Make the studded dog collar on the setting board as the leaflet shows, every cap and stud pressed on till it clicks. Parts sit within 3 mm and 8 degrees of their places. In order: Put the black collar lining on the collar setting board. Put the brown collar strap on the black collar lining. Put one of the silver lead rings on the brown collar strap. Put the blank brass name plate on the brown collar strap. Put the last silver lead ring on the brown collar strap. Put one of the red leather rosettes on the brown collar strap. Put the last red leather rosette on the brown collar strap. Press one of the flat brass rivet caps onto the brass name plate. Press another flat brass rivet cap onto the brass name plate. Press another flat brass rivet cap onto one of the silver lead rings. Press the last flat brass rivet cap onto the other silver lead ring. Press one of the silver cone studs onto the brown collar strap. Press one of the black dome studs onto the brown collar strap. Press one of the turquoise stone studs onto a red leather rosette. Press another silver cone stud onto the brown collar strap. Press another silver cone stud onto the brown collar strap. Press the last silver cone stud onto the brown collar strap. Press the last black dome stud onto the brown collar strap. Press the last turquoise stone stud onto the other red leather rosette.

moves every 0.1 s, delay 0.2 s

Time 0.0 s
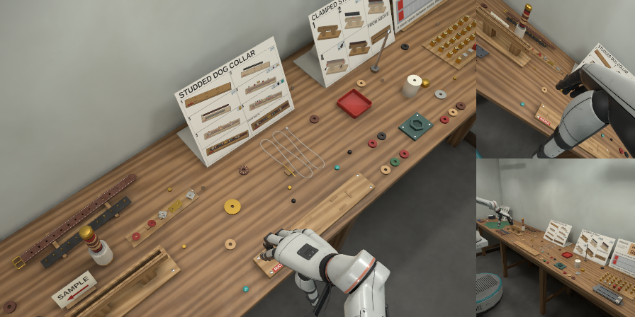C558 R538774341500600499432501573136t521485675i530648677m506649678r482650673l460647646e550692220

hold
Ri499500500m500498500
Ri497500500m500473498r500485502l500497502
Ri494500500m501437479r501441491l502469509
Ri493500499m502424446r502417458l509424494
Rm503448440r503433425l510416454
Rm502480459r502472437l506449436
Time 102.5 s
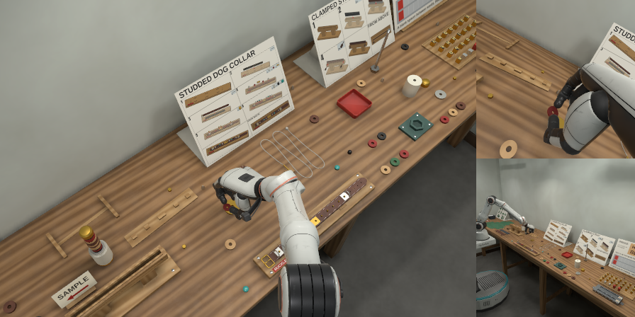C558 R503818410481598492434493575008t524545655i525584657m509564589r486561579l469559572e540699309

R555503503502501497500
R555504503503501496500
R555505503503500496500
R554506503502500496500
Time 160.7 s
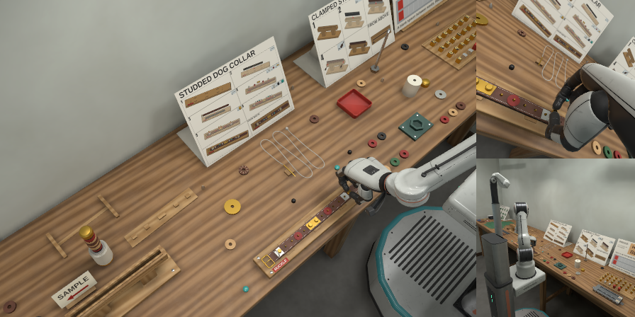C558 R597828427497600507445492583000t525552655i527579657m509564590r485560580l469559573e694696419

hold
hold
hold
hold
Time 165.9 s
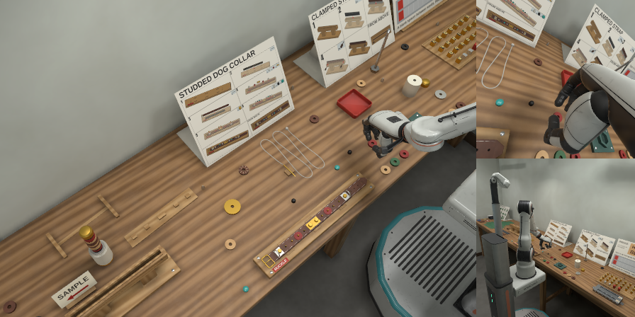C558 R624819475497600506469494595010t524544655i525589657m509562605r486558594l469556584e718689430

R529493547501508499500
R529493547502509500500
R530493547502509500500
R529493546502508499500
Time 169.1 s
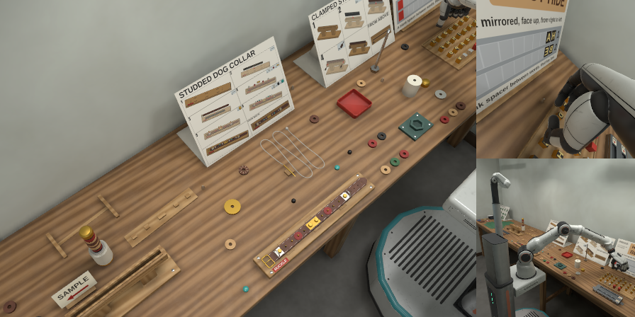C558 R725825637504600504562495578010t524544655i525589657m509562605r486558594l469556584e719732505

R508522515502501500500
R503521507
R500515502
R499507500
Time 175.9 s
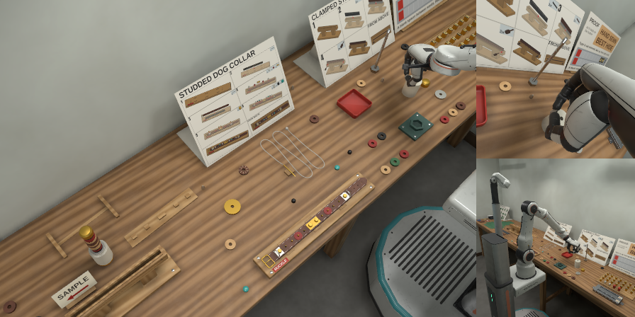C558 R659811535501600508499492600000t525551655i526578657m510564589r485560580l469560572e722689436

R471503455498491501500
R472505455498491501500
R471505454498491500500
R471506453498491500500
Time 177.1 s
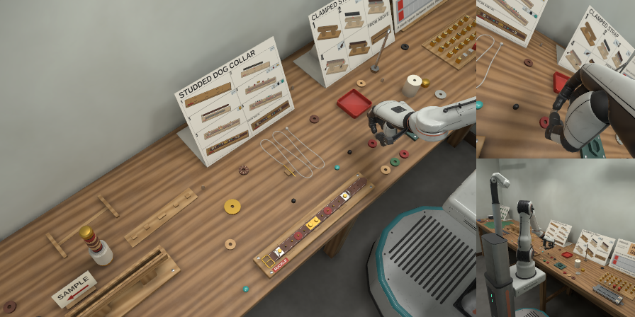C558 R622818474498600508461492592000t525551655i526578657m510564589r485560580l469560572e717689430

R470506454498492500500
R471506454498491501500
R471506454498491501500
R471505454498491501500
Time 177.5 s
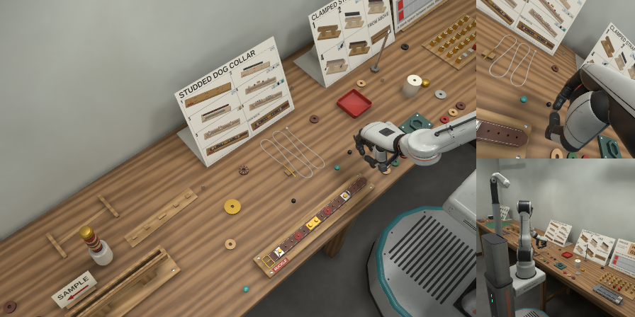C558 R610821454498600507450492586000t525551655i526578657m510564589r485560580l469560572e708691427

R471505454499491500500
R474506458499491500500
R478508465498492501500
R485512477
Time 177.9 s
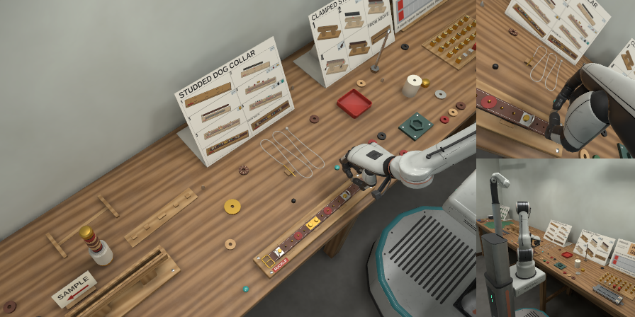C558 R598824434497600507439493579000t525551655i526578657m510564589r485560580l469560572e699694422

R492515489
R497510496
hold
hold
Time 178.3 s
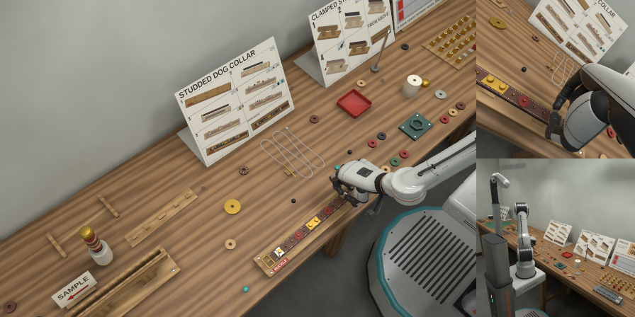C558 R593830426496600506435493576000t525551655i526578657m510564589r485560580l469560572e693696419

hold
R500500501
hold
R499502500
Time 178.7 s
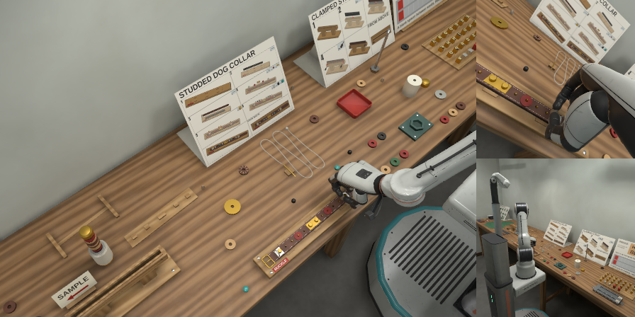C558 R592830426496600505435493576000t525551655i526578657m510564589r485560580l469560572e693696419

R497505498
R496508498
R497507500
R499506502
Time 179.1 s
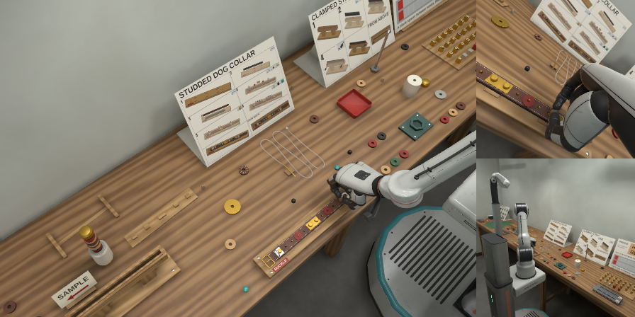C558 R591832425496600505435493576000t525551655i526578657m510564589r485560580l469560572e690698418

R500505502
R500503501i501495497r500501499
Rt501506498i501496498
Ri501495498
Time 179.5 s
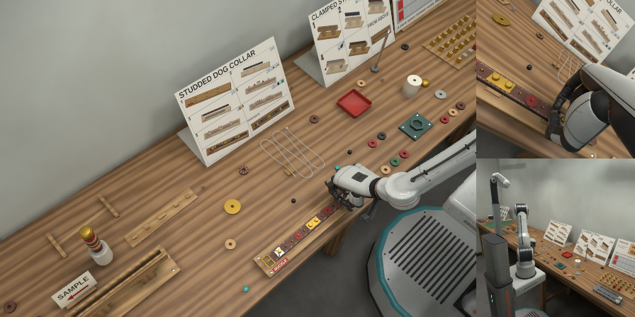C558 R590834425496600505435493576000t524550655i526577657m510564589r485560580l469560572e689699418

Rt501507497i501495497
hold
R501503501t501511496i502492496m500500501r500500501
R501507501t501513494i502489494
R501510501r500501500
R501512501m500500499
R501512502i502488494
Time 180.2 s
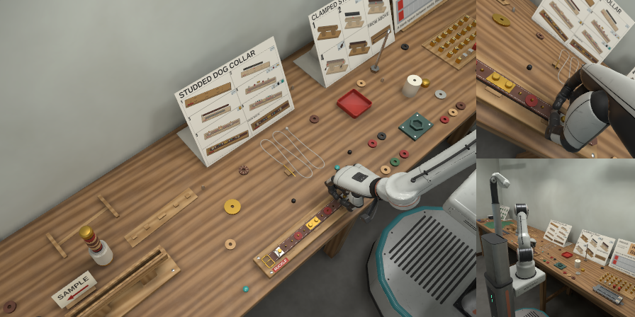C558 R590835425495600505435493576000t524550654i526578656m510564590r486561580l469560572e688699418

R501512502
hold
hold
R501507501t501507498i501494497
R501504501t500500501i500499500
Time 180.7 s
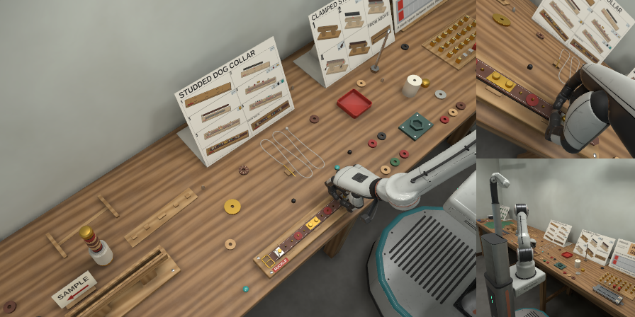C558 R590836425495600505435493576000t524549653i526577656m510563589r486561580l469560572e688699418

R501503501501500499500t500499500i500501500
Rt500498500i500502500
Rt500497500i500503500
Rt500497500i499503500
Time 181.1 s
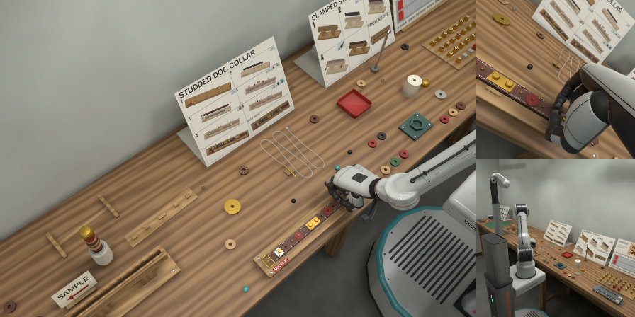C558 R590836425495600505435493576001t524549653i526578655m510563589r486561580l469560572e688699418

Rt500493502i498510501m500499506r500497504l501497503
Rt500492503i498511501m500498510r500498504l500498504
Rt500492503i498510502m499498511r500497509l501498508
R502495501t501494503i500504501m499500509r500499506l501499506
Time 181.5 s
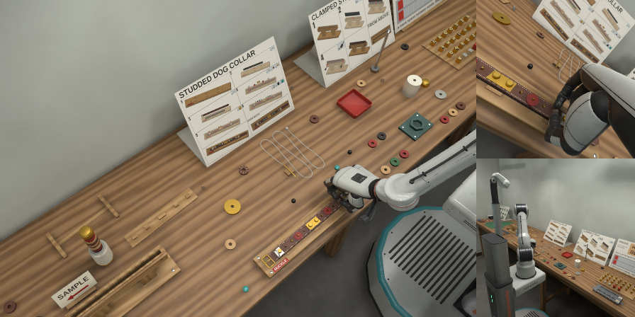C558 R590836425496600505435493576009t524544653i525588656m510562595r486559583l469557575e688699418

R502487501t501494503i500499500m500501506r500500505l500500503
R502480503t500499501i500497500m500500503r500500503l500500502
R503477506t500504500m500500502r500500503l500500502
R506480514500501500500t500507499r500500503l501500502
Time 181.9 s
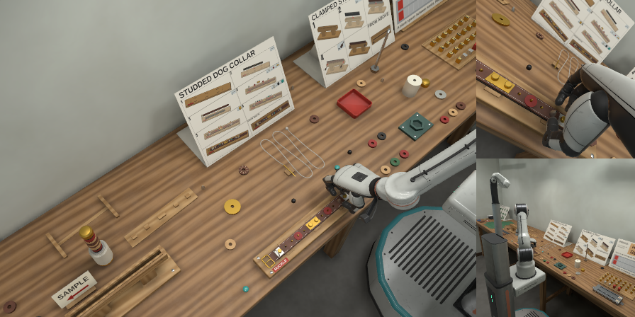C558 R590832426496600505435493576017t525538656i525591657m509562604r486558590l469557581e691697419

R509484522500502500500r500499502l501500502
R513488533500503500500l501499502
R517491542500504500500
R519495547500505500500
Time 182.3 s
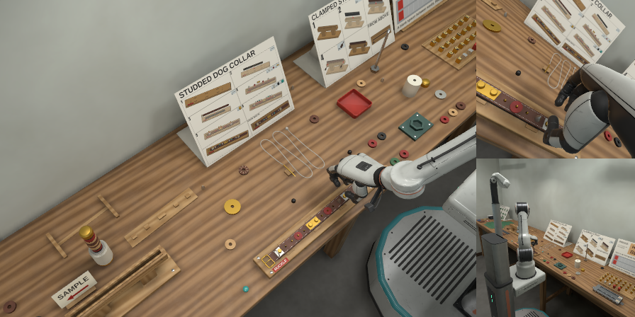C558 R593824433496600505436493577010t525544655i525589657m509561605r486557593l470556584e698694423

R519497548501505500500
R519499548501505500500
R519501548501505500500
R519504547501505500500
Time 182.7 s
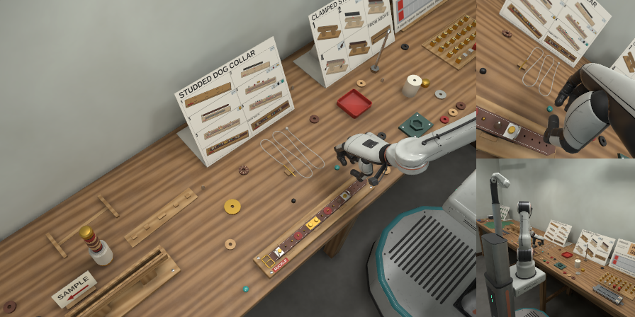C558 R601823453496600505442493581009t525545655i525589657m509561605r486557594l470555585e704692429

R518508544501505500500
R513513535501504500500
R510520524501503500500
R506522513
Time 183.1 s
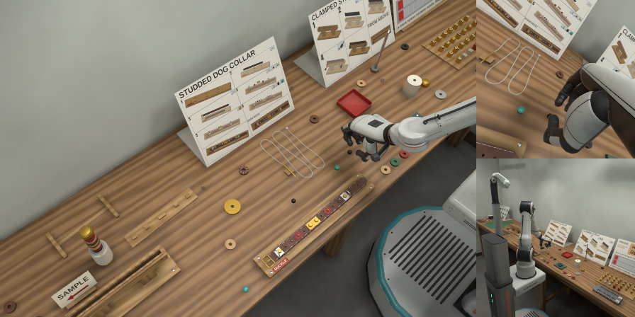C558 R608825473497600505447494585009t525545655i525589657m509561605r486557594l470555585e705692433

R503520505
R501512501
hold
hold
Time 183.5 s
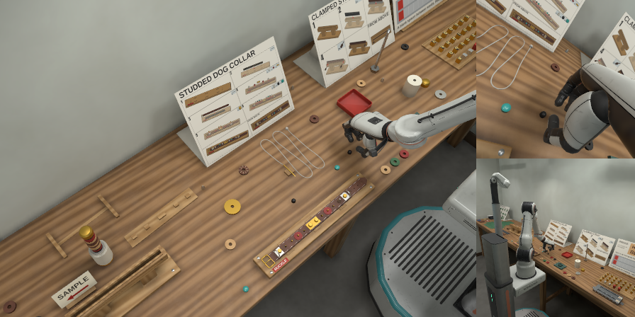C558 R610834478497600505449494586009t525545655i525589657m509561605r486557594l470555585e699694435

hold
hold
R501500500
R502500501
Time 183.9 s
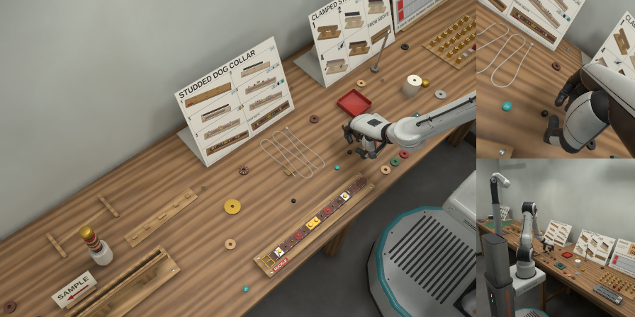C558 R610835478497600506449493586009t525545655i525589657m509561605r486557594l470555585e699694435

hold
R501499501
hold
hold
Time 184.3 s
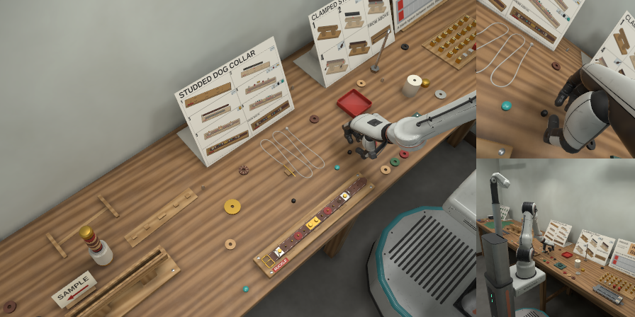C558 R610835478497600506449493586009t525545655i525589657m509561605r486557594l470555585e699694435

R498505500
R495510499
R495513498
R497512499
R500511500500500501500
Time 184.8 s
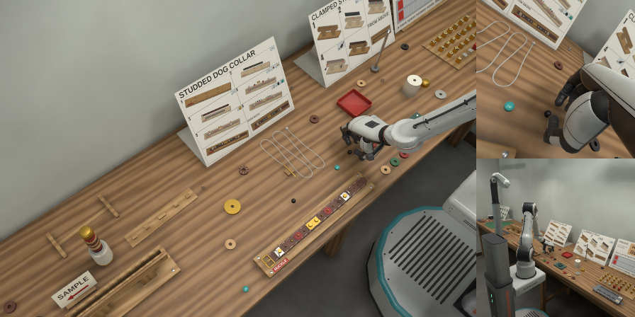C558 R608839478497600506449493586009t525545655i525589657m509561605r486557594l470555585e694695436

R500509500
R501506500
hold
Rt500499500i500498499
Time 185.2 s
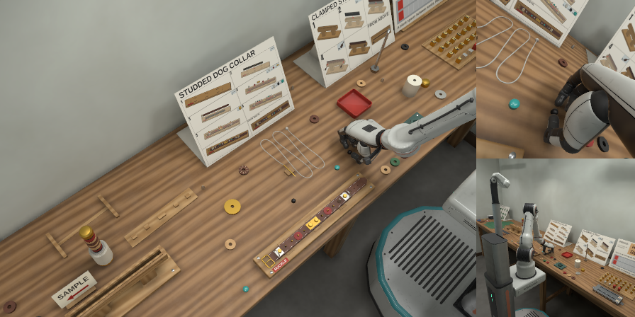C558 R608842477496600506449493586009t524545654i525589657m509561605r486557594l470555585e691697436

Rt501502499i501495498m500500497r500501497l500501497
Rt501503499i501494498m500500495r500500496l501500496
R501499500t501504499i501495498r500500496l501501496
R501497500t500504500i500496499m500500495r500500496l501501496
Rt500503500i500497499m500500496r500500496l501501497
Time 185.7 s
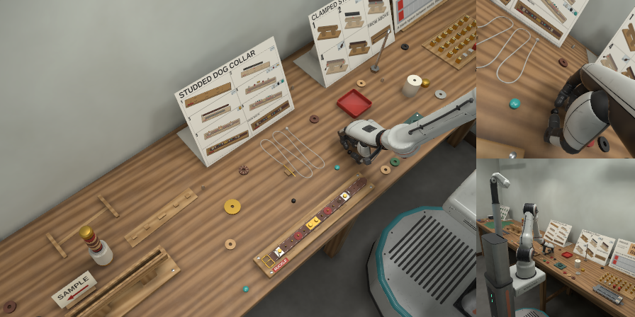C558 R608843477496600506449493586004t525547653i526585655m509561601r486557590l470556581e691697436

Rt500503500i500497500m500500496r500501496l500501497
R502498501t500499502i500501502m500500508r499500507l500499506
Rt499498502i499503502
R501499500t500501500i500499500m500501506r500500505l500499505
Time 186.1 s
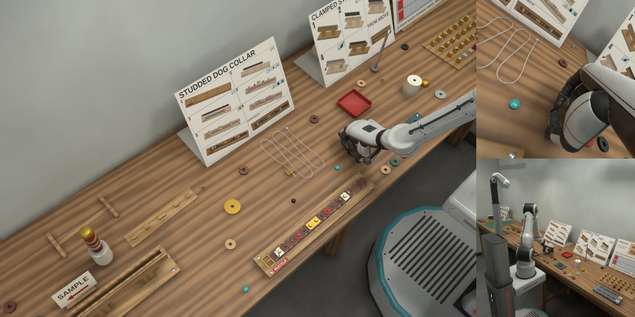C558 R608842477496600506449493586000t525551653i526581655m509561596r486557586l470557577e691697436

Rt500505498i500495498m500501497r500501497l500500498
Rt501506498i501494498m500500495r500500496l501500496
Rt500499501i500501501m499500503r500500502l500500502
Rt500501500i500499500m499500503r500500502l500500502
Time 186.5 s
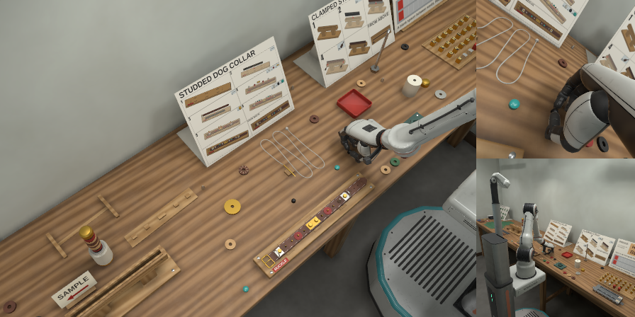C558 R608842477496600506449493586000t525552654i526581656m509562602r486558591l470556582e691697436

Rt500504499i500497499m500501498r500501498l500501499
R501498500t500505498i500495498m500500495r500500496l501501496
R501490500i501496498m500500495r500500496
R501482500t500506498i501495498m500500496r500500496l501501497
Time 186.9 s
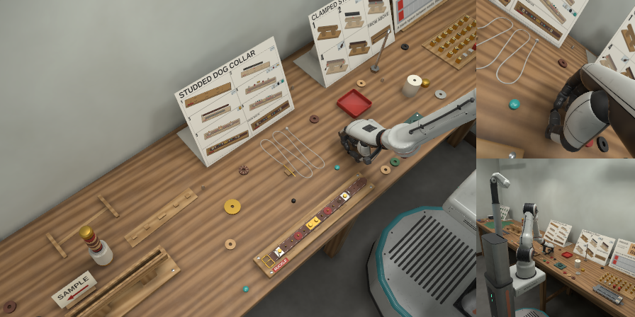C558 R608842477496600506449493586000t525552654i526581656m509562601r486558590l469556582e692697436

R502476500m500500496r500501496l501501497
R501473498m500500496r500501496l500501497
R499474494i501494497m500500496r500501496l500501497
R496476488m500500496r499501496l500501497
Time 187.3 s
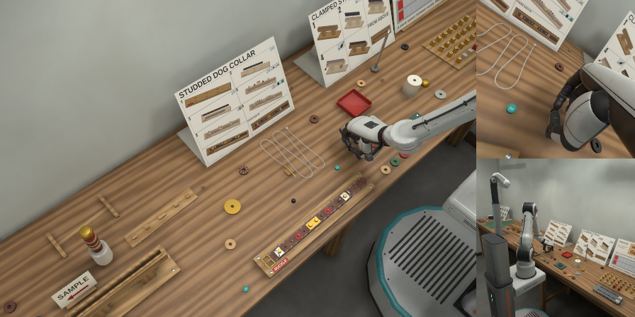C558 R608834477496600506449493586000t525552654i526581657m509562595r486558585l470558577e699694434

R492481477500498500500m500501497r499501496l500501497
R488485466500496500500
R484490456500495499500m500502498r500502498l500500498
R482494451500495499500
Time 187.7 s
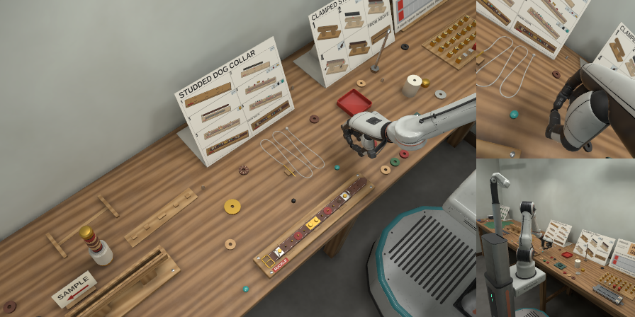C558 R605825470495600506447492585000t525552654i526581656m509562591r486559581l469559573e704692431

R482498449499495500500
R482500448499495500500
R481502448499495500500
R481504449499495500500
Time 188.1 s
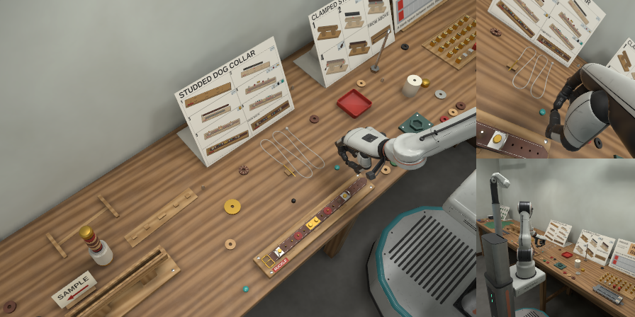C558 R597823449495600507442492581000t525552654i526581656m509564589r486561579l469559572e700693426

R483507452499495500500
R485509458499495500500
R491514474
R496516488
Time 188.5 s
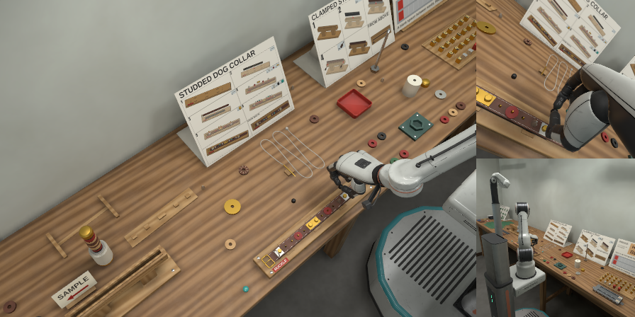C558 R589825427496600507436492577000t525552654i526581656m509564589r486561579l469559572e692697419

R499511497
hold
R501500501
hold
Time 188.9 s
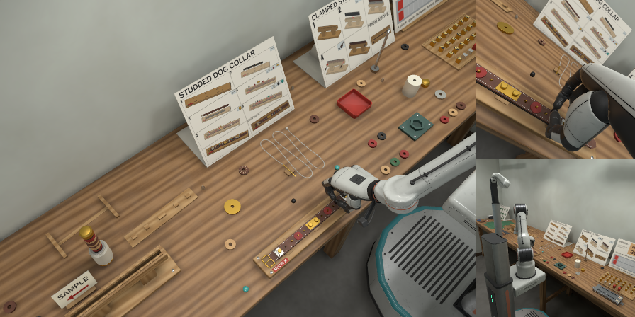C558 R587830422495600506435492576000t525552654i526581656m509564589r486561579l469559572e689699417

R501500500
R499503498
R497507495
R497508497
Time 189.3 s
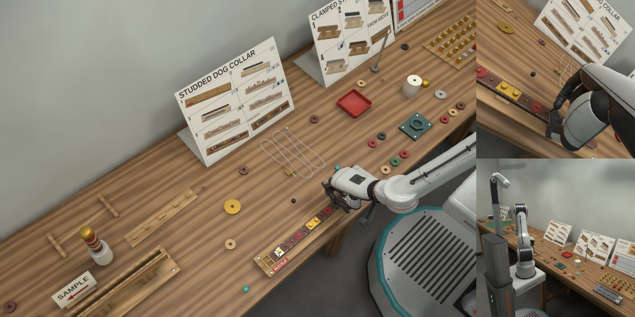C558 R587831421495600506435492576000t525552654i526581656m509564589r486561579l469559572e688699417

R499506500
R500505501
R501504501
R501503501
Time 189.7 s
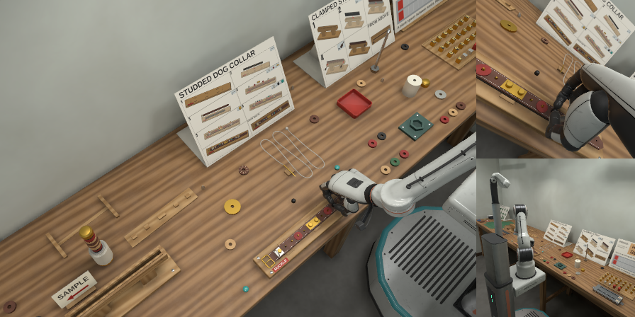C558 R586834420495600506435492576000t525552654i526581656m509564589r486561579l469559572e685701416

hold
hold
R501504501t501507497i501493497
R501508501t502510495i502490495m500500501l501500501
R501511501t501511495i502489495
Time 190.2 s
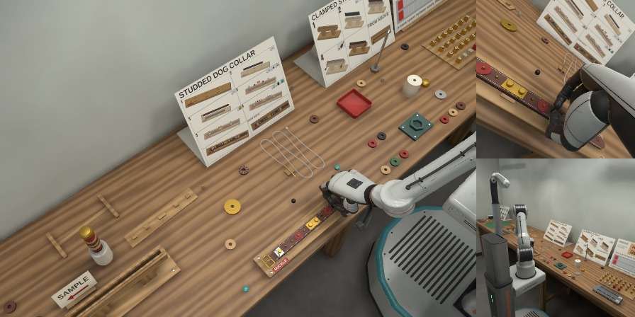C558 R585835420495600506435492576000t524552654i526581656m509564589r486561579l469559572e685701416

R501512501
R501511501t501512496m500500499
R501511501
hold
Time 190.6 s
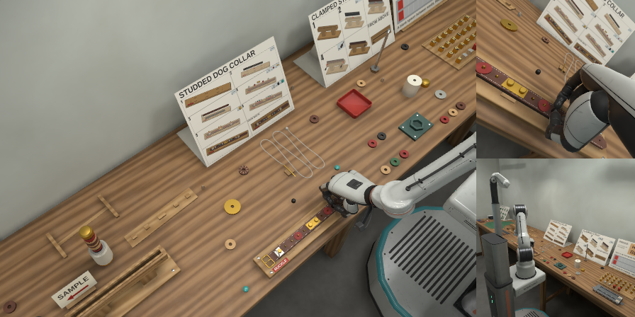C558 R585836420494600506435492576000t524552653i526581655m509564589r486561580l469559573e684701415

hold
R501507501t501506498i501494498
R501504501t500499500i500499500
R501503501i500501500
Rt500498500i500502500
R502502501t500498500i500503500
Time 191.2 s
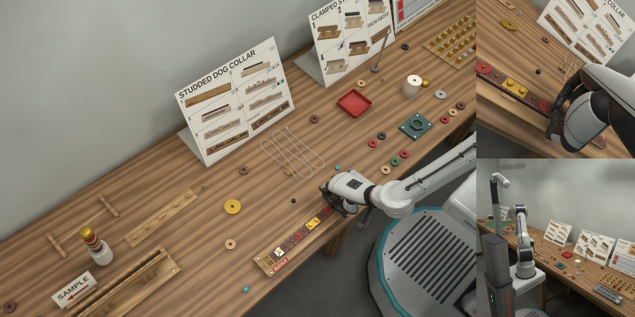C558 R585836420495600506435492576001t524551652i526581655m509564589r486561580l469559573e684701415

Rt500496501i499503500
Rt500495502i499504501
Ri499504501
R501500501t500496502
R501493501t500496502
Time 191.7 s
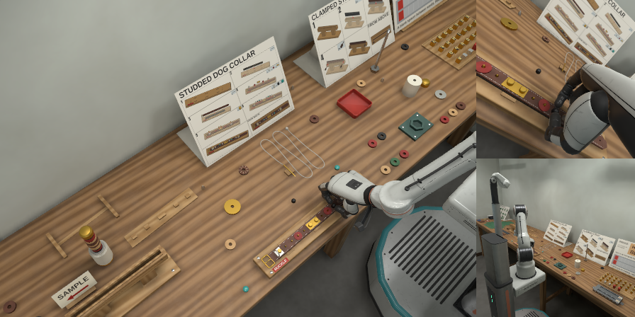C558 R585836420495600506435492576006t524548652i525585655m509564589r486561580l469559573e684701415

R502484501t500496501
R503476504t500499500m500499505r500499502l500499502
R504476509500501500500t500501500m500498510r500495505l501496504
R504482512500509500500i500501501m500497511r500497508l501498507
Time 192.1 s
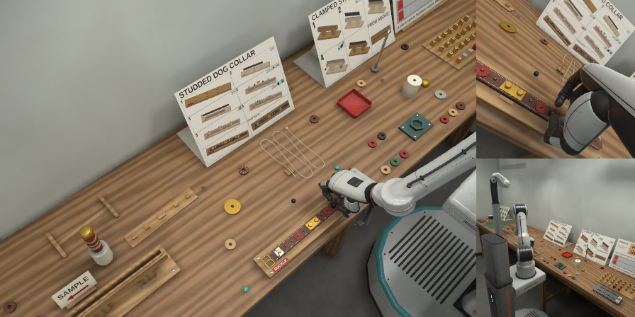C558 R586830421495600506435492576010t524544654i525587656m509564590r486560580l469559573e688699417

R504488514499517500500m500500509r500499505l501499504
R506493519499523499500t500500501m500500506r500500503l501500503
R508496524500526499500r500500503l500500502
R508497527500527499500m500500502l500500502
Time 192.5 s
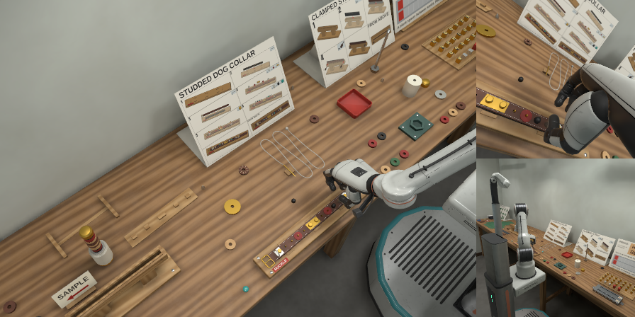C558 R588824428496600506454493588009t524545654i525588657m509562603r486557588l470556579e689698418

R509498529500527499500r500500503l500500502
R509500529500527499500m500501501r500500503l501500502
R509501529501527499500r500500503l501500503
R508502529501527499500
